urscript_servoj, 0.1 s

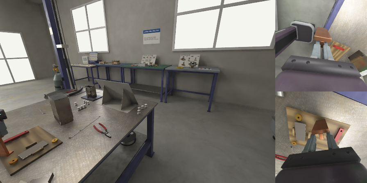R joints -25 67 18 64 0 32 12, 495 13 143, -1 0 -100, -22 97 0, 36. L joints 21 8 35 113 1 23 -113, 337 296 323, 0 -1 -100, 100 0 0, 12. Torso joints 812. Base. Camera 246 -823 527, 90 29 -33, 30 -95 -2
servoj([-0.4335, 1.1616, 0.3078, 1.1237, -0.0007, 0.5527, 0.2080]) # right
rq_move(157) # right
servoj([0.3738, 0.1478, 0.6180, 1.9763, 0.0236, 0.4046, -1.9638]) # left
rq_move(223) # left
set_torso([0.812])
set_base([0.000, 0.000, 0.0000])

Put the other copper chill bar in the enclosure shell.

servoj([-0.4365, 1.1526, 0.3162, 1.1343, -0.0066, 0.5323, 0.2161]) # right
rq_move(254) # right
servoj([0.3708, 0.1408, 0.6151, 1.9805, 0.0125, 0.4080, -1.9506]) # left
rq_move(255) # left
set_base([0.000, 0.000, -0.0002])
